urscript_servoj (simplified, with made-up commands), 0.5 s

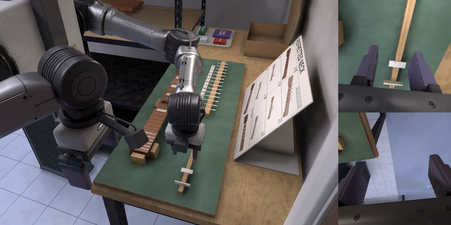R joints 117 68 -101 129 -74 94 -119, 380 -300 274, 0 0 -100, 0 -100 0, 94. L joints 78 3 -88 83 76 -101 -12, 496 -58 88, 0 20 -98, 100 -3 0, 47. Torso joints 336. Base. Camera 606 -572 638, -23 75 -62, 96 29 -1
right: servoj([2.0350, 1.1783, -1.7698, 2.2489, -1.2898, 1.6425, -2.0791])
right: rq_move(0)
left: servoj([1.3568, 0.0520, -1.5359, 1.4476, 1.3179, -1.7625, -0.2087])
left: rq_move(127)
set_torso([0.336])
set_base([0.000, 0.000, 0.0000])

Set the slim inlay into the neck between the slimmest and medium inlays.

right: servoj([2.0351, 1.1800, -1.7695, 2.2483, -1.2899, 1.6425, -2.0811])
left: servoj([1.3317, -0.0683, -1.5823, 1.2518, 1.2900, -1.7051, -0.2697])
